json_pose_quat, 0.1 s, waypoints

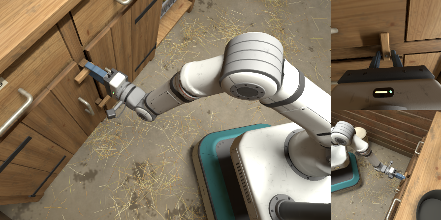R 456 627 600, 71 71 0, 1 0 100, 32. Camera 63 556 1267, 31 -19 -93, -21 -97 13
{"arm": {"position": [0.456, 0.627, 0.600], "rotation": [0.269, 0.274, 0.653, 0.654], "gripper": 0.032}}

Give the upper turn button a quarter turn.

{"arm": {"position": [0.442, 0.609, 0.600], "gripper": 0.072}}
